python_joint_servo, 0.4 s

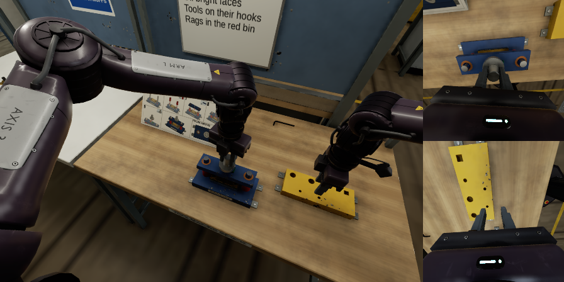R joints 112 45 -128 102 -65 10 67, 484 -250 132, 0 0 -100, -98 22 0, 33. L joints 105 12 -115 85 -69 16 140, 510 32 155, 0 0 -100, -39 -92 0, 24. Torso joints 799. Base. Camera 135 13 667, 65 12 -75, 18 -98 0
right.servo_j([1.952, 0.786, -2.234, 1.783, -1.138, 0.175, 1.169])
right.gripper.move(0.033)
left.servo_j([1.833, 0.209, -2.005, 1.485, -1.209, 0.283, 2.449])
left.gripper.move(0.024)
torso.move(0.799)
base.move(0.000, 0.000, 0.000)

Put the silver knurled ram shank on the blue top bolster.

right.servo_j([1.953, 0.786, -2.234, 1.784, -1.138, 0.174, 1.170])
left.servo_j([1.845, 0.204, -2.021, 1.490, -1.198, 0.294, 2.335])
left.gripper.move(0.000)
